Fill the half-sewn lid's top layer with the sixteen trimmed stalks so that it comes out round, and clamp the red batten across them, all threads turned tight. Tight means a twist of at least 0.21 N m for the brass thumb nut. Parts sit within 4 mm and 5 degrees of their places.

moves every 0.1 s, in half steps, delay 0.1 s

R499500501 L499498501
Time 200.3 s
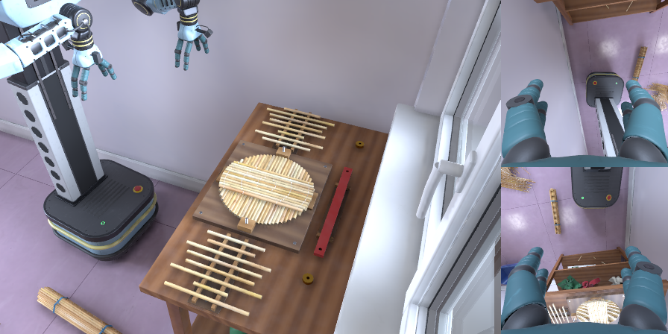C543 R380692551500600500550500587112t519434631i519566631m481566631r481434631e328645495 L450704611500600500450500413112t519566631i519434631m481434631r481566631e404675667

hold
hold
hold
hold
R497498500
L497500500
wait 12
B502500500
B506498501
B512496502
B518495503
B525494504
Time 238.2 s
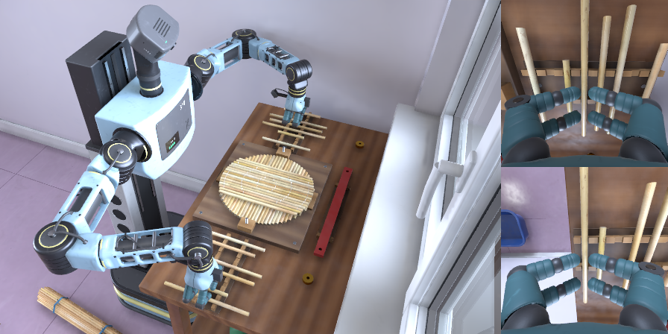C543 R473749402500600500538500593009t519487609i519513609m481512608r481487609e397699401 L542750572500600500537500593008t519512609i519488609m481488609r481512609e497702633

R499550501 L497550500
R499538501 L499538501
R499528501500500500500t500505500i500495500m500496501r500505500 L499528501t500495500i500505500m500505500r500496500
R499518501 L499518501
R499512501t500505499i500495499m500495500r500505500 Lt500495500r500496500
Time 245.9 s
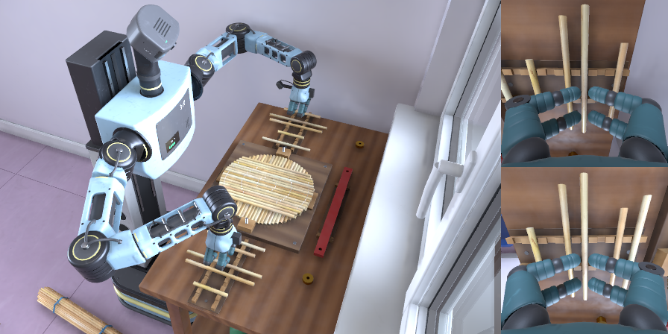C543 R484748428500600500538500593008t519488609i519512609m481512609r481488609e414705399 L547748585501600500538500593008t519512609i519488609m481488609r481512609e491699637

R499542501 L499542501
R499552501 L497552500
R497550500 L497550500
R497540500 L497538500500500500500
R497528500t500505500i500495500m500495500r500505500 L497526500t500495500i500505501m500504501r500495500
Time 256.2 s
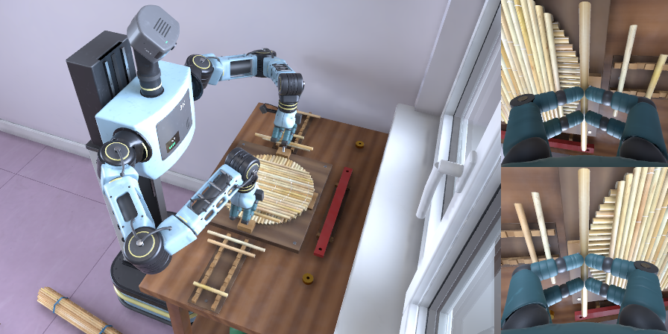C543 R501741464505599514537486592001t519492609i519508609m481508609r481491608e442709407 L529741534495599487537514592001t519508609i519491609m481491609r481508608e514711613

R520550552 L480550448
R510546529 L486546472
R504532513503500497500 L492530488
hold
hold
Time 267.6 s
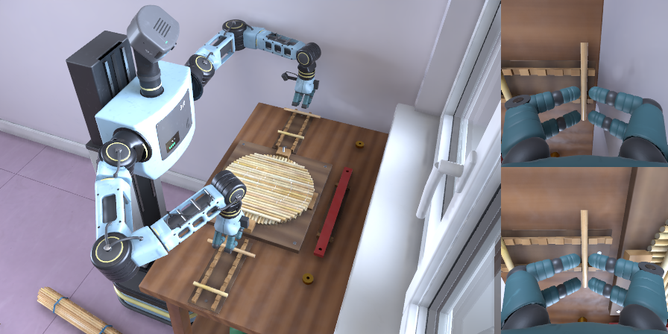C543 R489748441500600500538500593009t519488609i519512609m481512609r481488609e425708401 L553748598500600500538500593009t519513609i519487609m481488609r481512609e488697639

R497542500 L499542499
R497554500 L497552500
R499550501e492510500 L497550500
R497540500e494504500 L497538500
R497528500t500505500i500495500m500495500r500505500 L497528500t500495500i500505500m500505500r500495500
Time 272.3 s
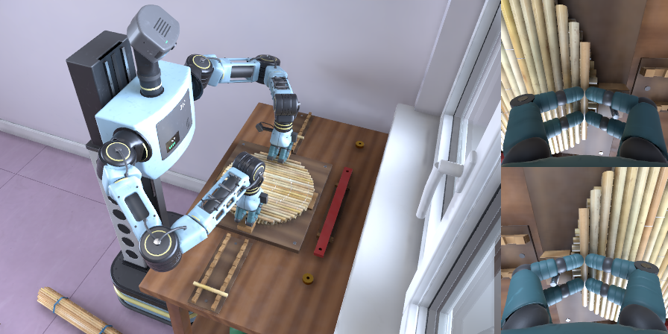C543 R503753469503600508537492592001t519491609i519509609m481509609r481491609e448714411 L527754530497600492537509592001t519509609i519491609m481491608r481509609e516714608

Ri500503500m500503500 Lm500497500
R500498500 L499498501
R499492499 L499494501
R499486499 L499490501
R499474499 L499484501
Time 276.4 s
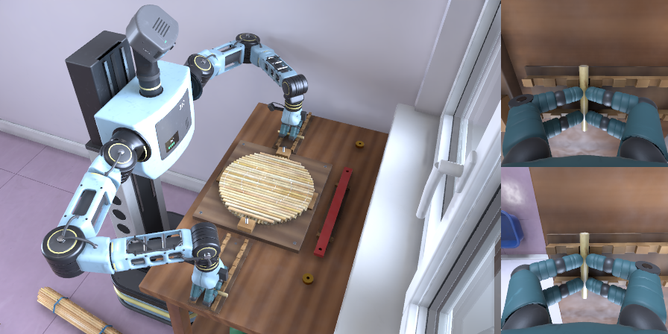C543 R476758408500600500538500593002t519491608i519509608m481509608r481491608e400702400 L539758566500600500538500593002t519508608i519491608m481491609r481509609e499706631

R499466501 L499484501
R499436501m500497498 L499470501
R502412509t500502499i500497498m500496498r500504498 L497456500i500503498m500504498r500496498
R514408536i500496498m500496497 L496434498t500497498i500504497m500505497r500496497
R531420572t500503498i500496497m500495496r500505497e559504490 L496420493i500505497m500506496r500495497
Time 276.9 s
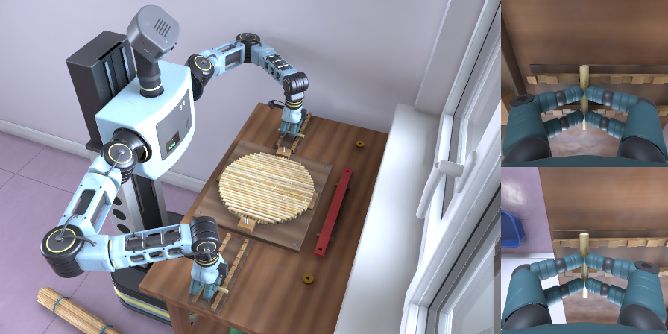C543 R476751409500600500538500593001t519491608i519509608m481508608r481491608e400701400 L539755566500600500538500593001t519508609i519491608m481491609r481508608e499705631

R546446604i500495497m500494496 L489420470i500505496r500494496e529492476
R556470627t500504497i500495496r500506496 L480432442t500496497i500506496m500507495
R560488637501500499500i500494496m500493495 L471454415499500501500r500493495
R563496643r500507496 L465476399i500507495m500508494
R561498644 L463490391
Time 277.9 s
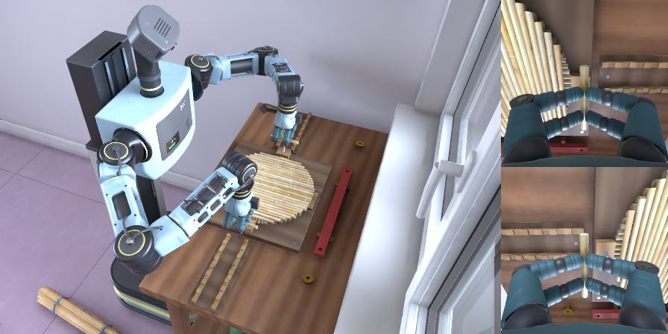C543 R496741454500600501538499593001t519492608i519508608m481508608r481492608e440705405 L531742538500600500538501593001t519508609i519491608m481492609r481508609e516707611

R523552561e541508525 L490542477
R510548532 L495536491
R504534513
L497512500500500500500
L497504500
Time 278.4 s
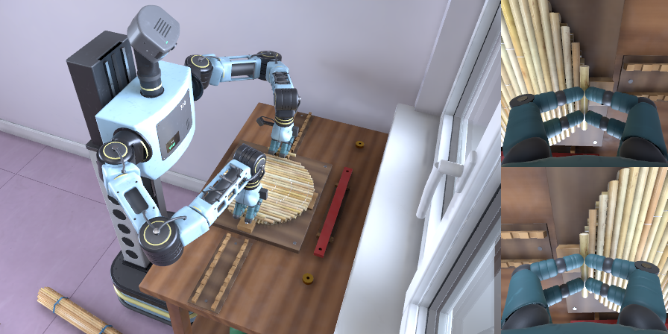C543 R502748466500600501538499593001t519492608i519508608m481508608r481492608e450706410 L529749532499600498538502593001t519508609i519491608m481492609r481508609e518710607

hold
hold
hold
R499510499 L497508500
R499518499 L497518500
R497524500 L497522500
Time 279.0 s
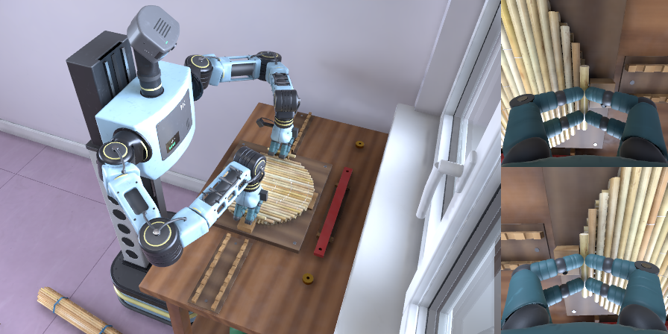C543 R502750466501600502538498593001t519492608i519508608m481508608r481492608e450706410 L528750532499600498538502593001t519508609i519491608m481492609r481508609e518710607

R499520501 L499520501
R499514501 L499514501
R499508501i500495497m500494495r500505496 L499508501i500505497m500506496r500494496
Rt500501499i500498499m500498499r500502499 Lt500499499i500502499m500502499r500498499
Rt500499500i500501500m500501500r500499500 Lt500501500i500499500m500499500r500501500
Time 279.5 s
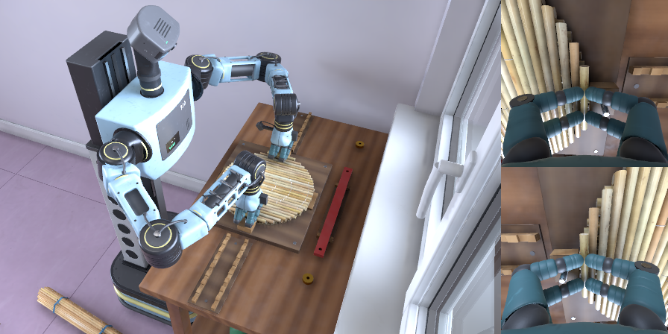C543 R502753466500600502538498593001t519492608i519508608m481508608r481492608e449708410 L528753532499600498538502593001t519508609i519491608m481491609r481508609e517711608

Rt500497500i500503500m500503500r500497500 Lt500504500i500497500m500497500r500504500
Li500496500m500496500
Li500498500m500497500
R499498499 Li500499500
R499492499 L499494499m500498500
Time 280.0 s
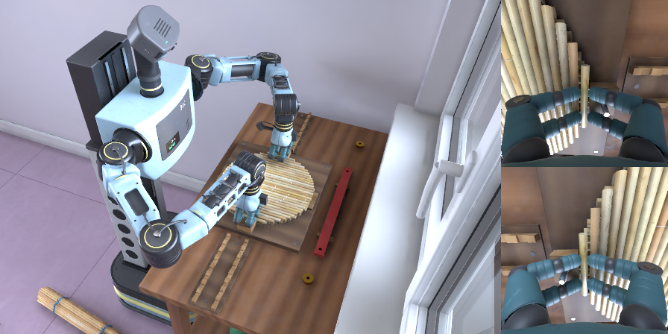C543 R502753466501600502538498593006t519489608i519511608m481511608r481489608e449708410 L528753532499600498538502593007t519512609i519488608m481489608r481512609e517711608

R499484499 L497486500m500498501
R497470500t500499500m500501500r500499500 L499470501
R500458500500498500500t500494501i500506501m500507501r500493501 L500456500500502500500t500506500i500494500m500494500r500506500
R511442498499488499500t500485502i500515502m500515502r500485502 L512440495500510500500t500514502i500485502m500486502r500514502
R526434493499476499500i500514502 L523432487499522499500
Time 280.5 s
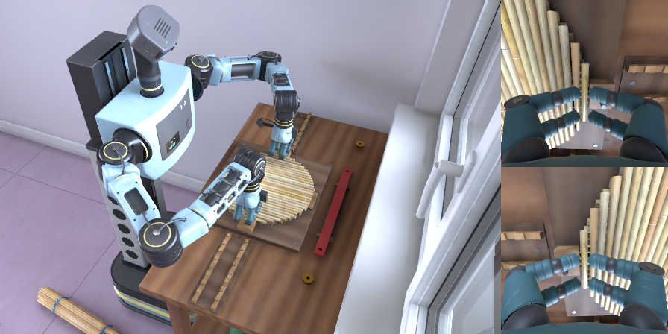C543 R502749466501600502537498593012t519485609i519514609m481514609r481486609e449707410 L529749532499600498538502592013t519515609i519486609m481485609r481515609e518710607

R542444489499464499500 L538444479500536497500e518466470
R552462485499456499500r500496501 L548462473500546497500e519466467
R559480484499450499500 L552480468500550497500e519472458
R562492482499448499500 L554492467500552497500e516484461
R563496483497446497500 L555496466500552497500
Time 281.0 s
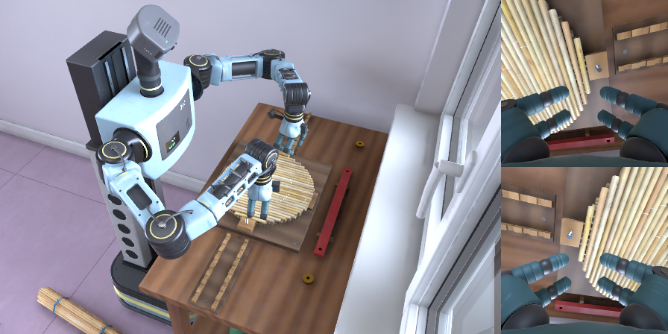C543 R511741464501600501513499599036t519474610i519526610m481526610r481474611e454702413 L536741528499600498560502580036t519526610i519474610m481474611r481526610e521705602

R563498483497446497500 L555498466499554496500
R562498484497446497500 L557498467500554494500
R562500484497446497500 L557498467500554494500
R562500484497446497500 L557500467502554496500
R563500483497446497500 L555500466500554497500
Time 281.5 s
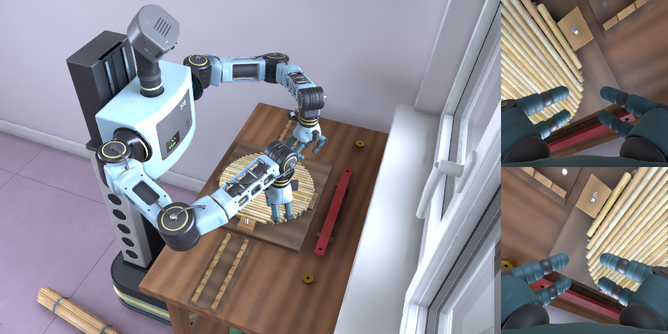C543 R523741460501600500478500598036t519474610i519526610m481526610r481474611e460701417 L548741521500600499584500555036t519526610i519474610m481473611r481526610e523703594

R563498483497446497500 L555500466500554497500
R564498485497446497500 L555498466499554496500
R563498486497446497500 L557498467500554494500
R563500486497446497500 L557498467500554494500
R563500483497448497500 L557500467500554494500
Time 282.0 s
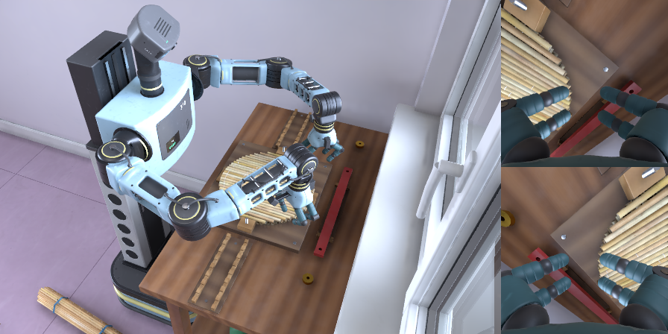C543 R535741457501600500445501584036t519474610i519526610m481526610r481474611e466700424 L559741515501600499598499522036t519526610i519474610m481473611r481526610e525702584

R563498483497448497500 L555498466500552494500
R563498483497446497500 L554500467502552496500
R562498484497446497500 L554500467502554496500
R562506484497446497500 L557506467502554496500
R562514484496448496500 L555516469502552496500
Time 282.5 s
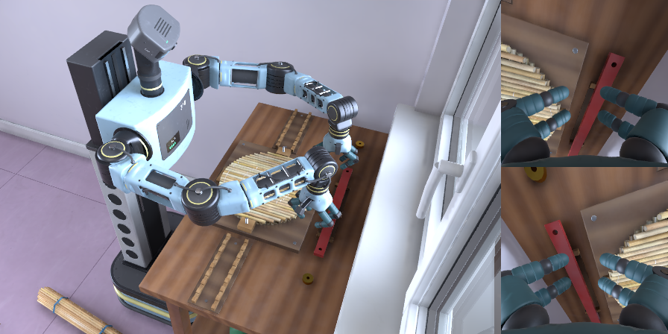C543 R548741454502600500420502559036t519474610i519526610m481526610r481474611e472697433 L570741509502600499599498487036t519526610i519474610m481473611r481526610e526700573

R550536487496456496500 L544536474502542496500
R537556490497468497500 L532556479500532497500
R520562495 L519560488
R509552498499490499500 L509554495500510497500
R501534499 L501534499
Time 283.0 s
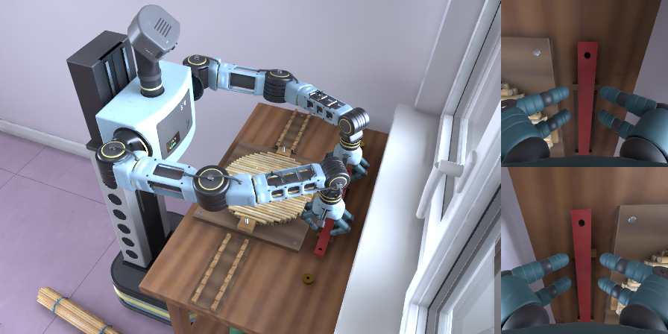C543 R556749452503600499408503538036t519474610i519526610m481526610r481474611e478698445 L577749504503600499593497463036t519526610i519474610m481473611r481526610e524700561

R497518500
R497506500499500499500 L496506501499500499500
hold
hold
hold
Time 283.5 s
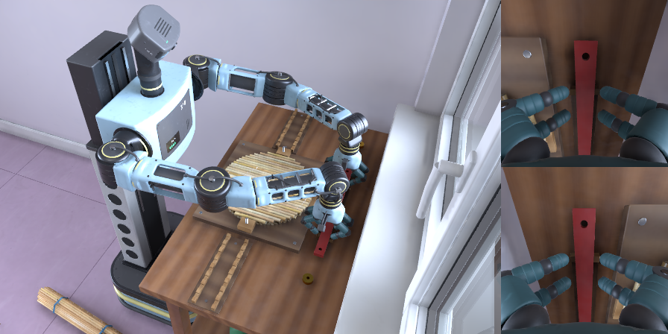C543 R557752452504600499407504537036t519474610i519526610m481526610r481474611e478700446 L578752504504600499593496463036t519526610i519474610m481473611r481526610e524702561

hold
hold
R493498501
hold
hold
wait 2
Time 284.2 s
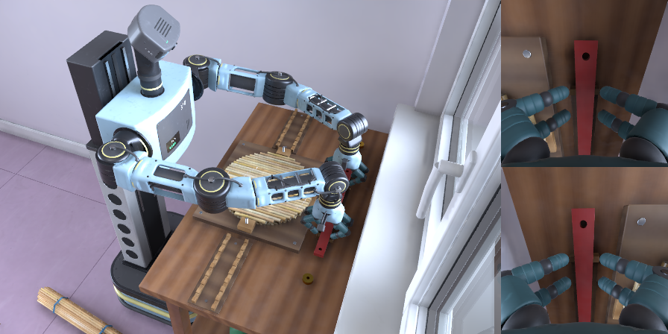C543 R557752452504600498407504537036t519474610i519526610m481526610r481474611e478700445 L578752504503600499593496463036t519526610i519474610m481473611r481526610e524702562

R497516500 L500514500
R499532499 L501530501
R499538499 L501538501
R497534500t500504499i500496499m500496499r500503498 L501534501t500497499i500504499m500503499r500497499
R499524501 L500524500m500503499
R497516503 L497516500t500497499m500503499
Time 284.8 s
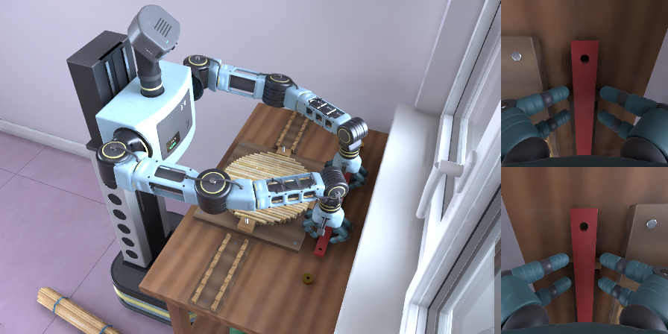C543 R557757452504600499407504537035t519475610i519525610m481526610r481474611e478702446 L578757504503600499593496462035t519525610i519474610m481474611r481526610e523704561

Rt500506499i500494499m500494499r500504499 Lt500494499i500506499m500503499r500497499
R496504501t500505500r500505500 Lr500494499
Rt500503500i500495500m500495500r500505500 Lt500495499i500505499m500506499
Rt500499500i500501500m500501500r500502500 Lt500501500i500500499r500495500
Rt500503498i500496498m500496498r500503498 Lt500499499i500501499m500501499r500499499
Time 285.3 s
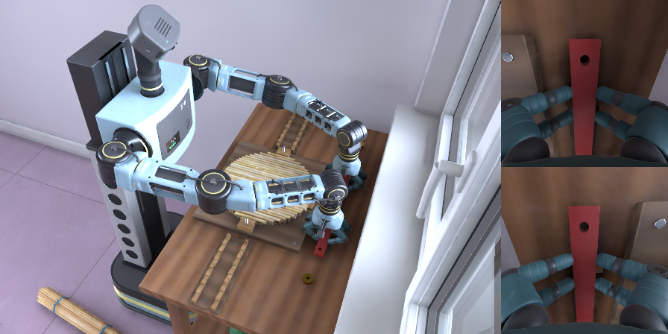C543 R557759452504600498407504537024t519480610i519520610m481520610r481479609e478703447 L578759504503600499593496463024t519520609i519479610m481478610r481520609e523705560

Rt500506496i500492495m500492495r500507496 Lt500497498i500505497m500503497r500496497
R494494500t500508495i500489493m500488493r500510494 L496492501t500493496i500509495m500507495r500492494
R493484501 L494484503t500492496i500512494m500510494r500489494
R489468502m500490494 L490468504
R486452505r500508495 L487452506r500491495e505478512
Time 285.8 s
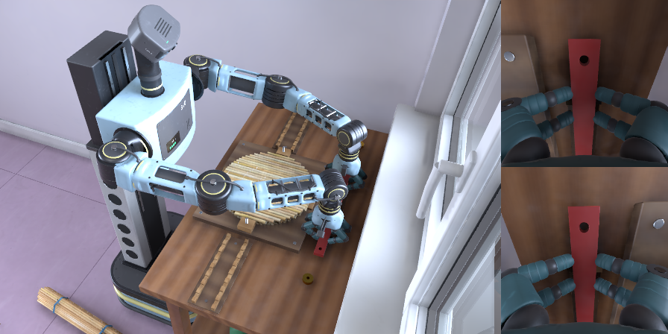C543 R557758452504600498407504537022t519481608i519520609m481519609r481481608e478703447 L578758504504600499593496463022t519519608i519480609m481480609r481519608e523705561

R474428507e489468467 L476426509t500494497e509466524
R460408515 L460408515
R428414528 L429414529
R396436540 L398436542
R370464551 L372464552
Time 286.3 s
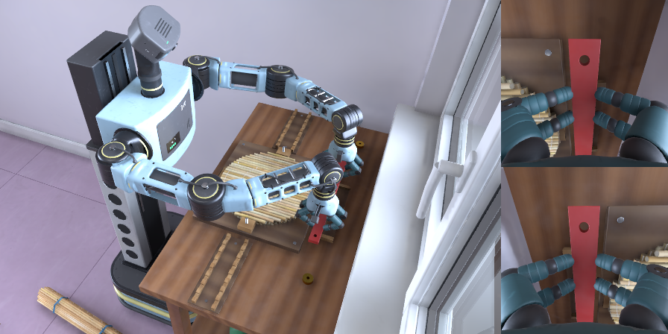C543 R551744455504600498407505537022t519481608i519520609m481519609r481481608e475698438 L572744506504600498593495463022t519519608i519480609m481480609r481519608e525700568

R359482556e439510412 L360482557
R353494558501500504500 L354494560501500504500
R351498560 L353498561
R351500560 L353500561e483512583
R357504557 L357502557e482506573
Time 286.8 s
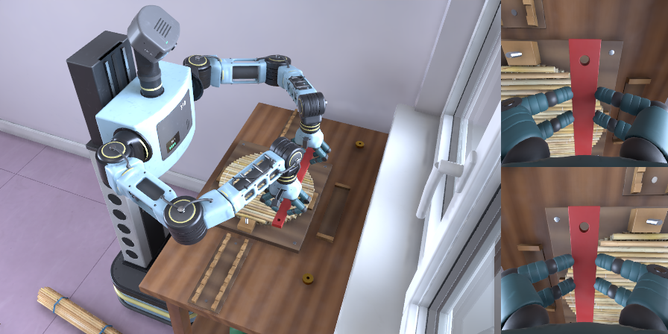C543 R525741465505600498407505537022t519481608i519520609m481519609r481481608e463700421 L546741517504600498593495463022t519519608i519480609m481480609r481518608e525703588

R380514547 L379512548
R408524535503500506500 L408524538
R441528521 L441530524
R467530511 L468530513
L484520506501500504500
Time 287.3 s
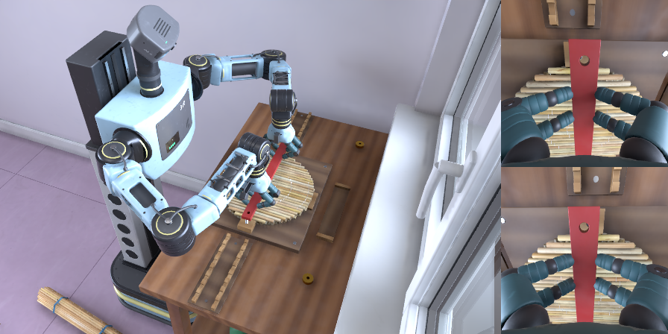C543 R506744473503600499407503537022t519481608i519520609m481519609r481481608e457703415 L527745525504600499593496463022t519519608i519480609m481480609r481519608e522704600

hold
hold
R497502500 L499502501
hold
Rt500506497
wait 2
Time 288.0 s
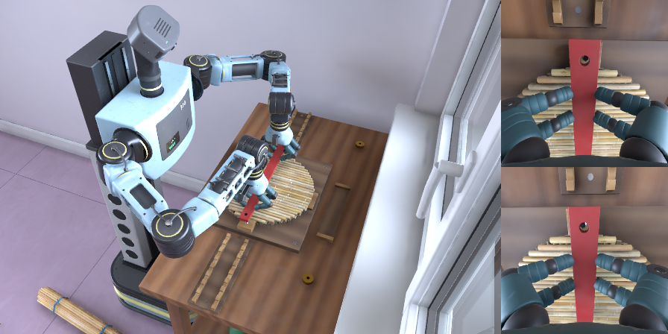C543 R504746473502600499407502537022t519481608i519520609m481519609r481481608e456704415 L526747525502600499593498463022t519519608i519480609m481480609r481518608e521705601

R499502499 L500502500
R501506499 L500506500
R503512497 L501510499
R503514497 L501514499
R500516497 L500516500
R499516499 L500516500
R499516499 L499516501
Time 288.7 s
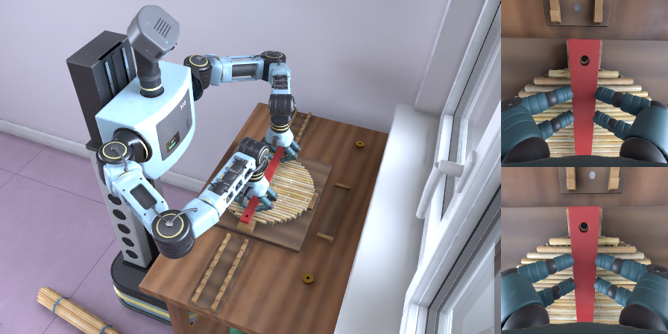C543 R505748473502600499407502537022t519481608i519519609m481519609r481481608e456705415 L526748525502600499593498463022t519519608i519480609m481480609r481519608e521706601

R499516499499500499500 L500516500
R499516499 L500516500
R499516499 L500516500
R499514499 L499514501
hold
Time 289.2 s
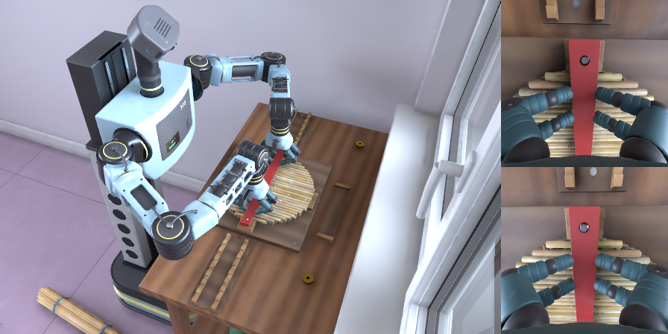C543 R505751473502600499407503537022t519481608i519520609m481519609r481481608e456706415 L526752525502600499593498463022t519519608i519480609m481480609r481518608e521707601

hold
hold
L500500500
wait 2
Rt500503499i500495497m500494497r500504498 Lt500497499i500506497m500505498r500495498
Rt500499500i500499500m500501500r500501500 Lt500499500i500499500m500501500r500501500
Rt500498500i500502500m500502500r500498500 L499498501t500502500i500498500m500498500r500502500
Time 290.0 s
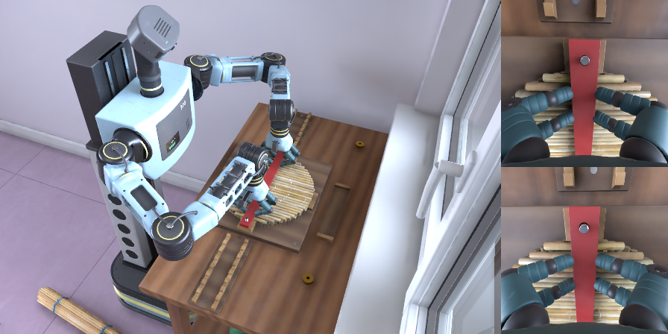C543 R505753473502600499407503537023t519481608i519520609m481519609r481480608e456707415 L526753525502600499593498463022t519519609i519480609m481480609r481519609e521708601

R500498500t500497500i500504500m500504500r500497500 Lt500504500i500496500m500497500r500504500
Lt500503499
Lm500498500
Rt500499500r500499500 Lt500502500m500499500
Rt500499500r500499500 Lr500501500
R497496500 L500496500
R497492500 L500490500
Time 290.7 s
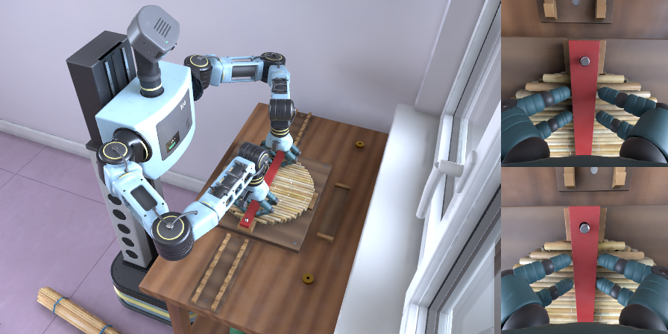C543 R505753473502600499407503537031t519477609i519524609m481524609r481477609e456707415 L526753525502600499593498463032t519524609i519475609m481476609r481523609e521708601

R497482500 L500476500
R499470501 L499462501
R503456494 L514448506500494500500
R511440479500502500500 L540440517500486500500
R526440455501504501500t500501500i500499500m500498500r500501500 L576446530500474500500t500499500i500501499m500502499r500499499
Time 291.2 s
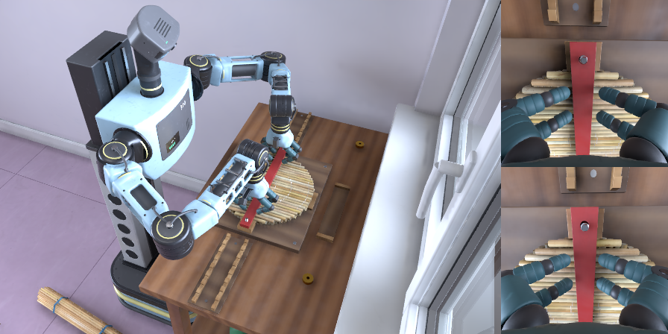C543 R505749473502600499407503537031t519476609i519524609m481524609r481476609e456705415 L526748525502600499593498463032t519524609i519475609m481476609r481524609e521706601

R544456427501506501500t500503499i500495498m500495498r500505498e491472490 L606462542499466499500t500497499i500505498m500505498r500495498
R561474404501508501500t500501499i500498499m500498499r500501499 L628480551499458499500t500499499i500502499m500502499r500498499e495484515
R569488391500510500500t500503499i500494498m500495498r500505498 L639492555499456499500t500497499i500505498m500505498r500495498
R573494385500510500500t500501500i500499500m500499500r500501500 L643496556500454497500t500499500i500501500m500501500r500499500
R571500382500510500500t500503499i500496498m500495498r500505498 L643500559500452497500t500497499i500505498m500505498r500496498
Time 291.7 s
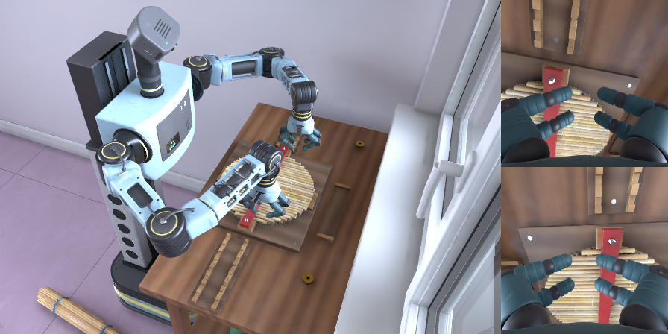C543 R514741460501600500409501541026t519478608i519521608m481521608r481479608e454700413 L546741532502600499599498484027t519522608i519478608m481479608r481521608e520703604

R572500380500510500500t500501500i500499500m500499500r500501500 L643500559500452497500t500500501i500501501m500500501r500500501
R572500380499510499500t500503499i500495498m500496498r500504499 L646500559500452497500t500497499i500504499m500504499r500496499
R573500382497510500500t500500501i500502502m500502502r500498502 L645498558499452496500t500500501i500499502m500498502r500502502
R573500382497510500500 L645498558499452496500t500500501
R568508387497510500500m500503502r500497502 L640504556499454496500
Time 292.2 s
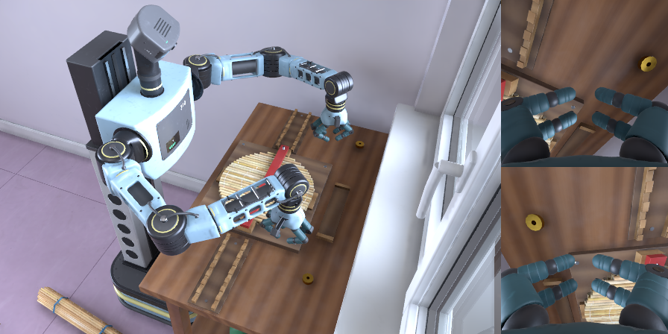C543 R528741438500600501412500547019t519481607i519517607m481517607r481483607e456699414 L573741543502600499599498514021t519519608i519482608m481483607r481517607e522701600

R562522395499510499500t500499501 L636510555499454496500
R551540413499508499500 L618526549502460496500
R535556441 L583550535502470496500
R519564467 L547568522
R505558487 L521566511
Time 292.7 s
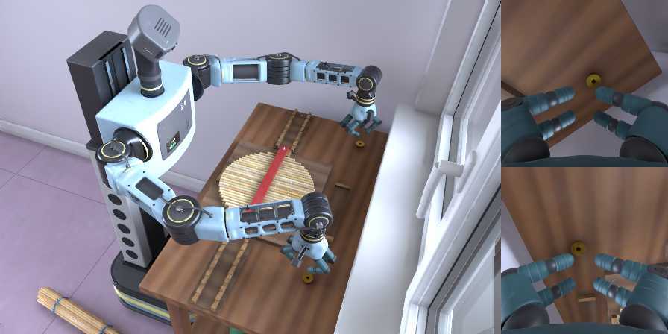C543 R540745419500600501414499552024t519480609i519520609m481520609r481480609e463699421 L598744553502600498591499541023t519520609i519481609m481480609r481520609e526698582

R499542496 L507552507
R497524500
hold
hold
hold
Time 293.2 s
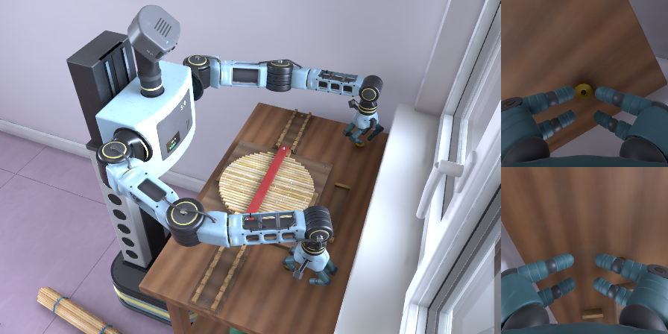C543 R541753417500600500414500552024t519480609i519520609m481520609r481480609e464702422 L601754554504600499590497544023t519520609i519481609m481480609r481520609e526701578

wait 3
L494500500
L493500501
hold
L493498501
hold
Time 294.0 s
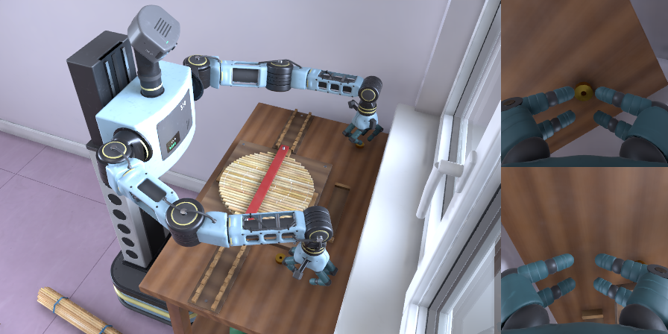C543 R541754417500600500414500552024t519480609i519520609m481520609r481480609e464702422 L601754554504600499590497544023t519520609i519481609m481480609r481520609e526701579

hold
hold
R497474500
R494446505
R478424520
R457420539
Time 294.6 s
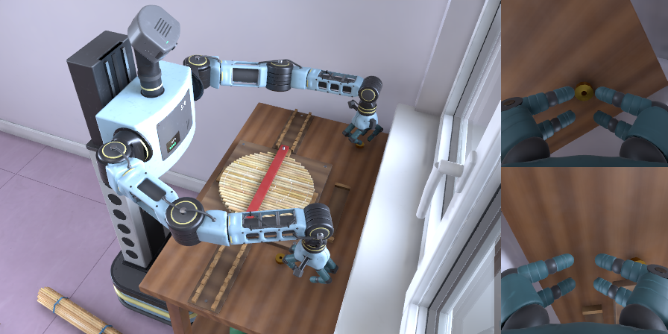C543 R541750417500600500414500552024t519480609i519520609m481520609r481480609e464701422 L601754554504600499590497544023t519520609i519481609m481480609r481520609e526702579

R432442559e451486452
R416470574
R413510574
R423542567
R447560546
